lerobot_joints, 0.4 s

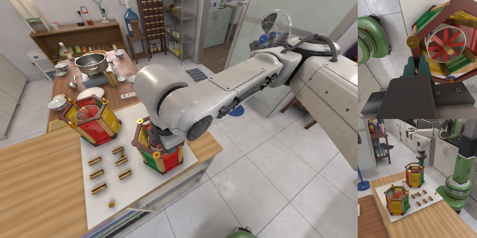R joints 45 86 -92 144 86 -92 7, 670 102 1047, 0 0 -100, 100 2 0, 13. Torso joints 489. Base. Camera 508 158 1404, 54 -31 -78, -49 -87 0
{"j1.pos": 45.5, "j2.pos": 86.3, "j3.pos": -92.3, "j4.pos": 143.7, "j5.pos": 85.9, "j6.pos": -91.6, "j7.pos": 6.9, "grip.pos": 14, "t1.pos": 489.1, "forward.pos": 0.0, "left.pos": 0.0, "turn_left.pos": 0.0}

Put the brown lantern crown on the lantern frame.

{"j1.pos": 45.6, "j2.pos": 85.4, "j3.pos": -94.1, "j4.pos": 143.6, "j5.pos": 83.8, "j6.pos": -91.4, "j7.pos": 6.8, "grip.pos": 0, "t1.pos": 489.2, "forward.pos": -0.2, "left.pos": 0.1, "turn_left.pos": 0.0}
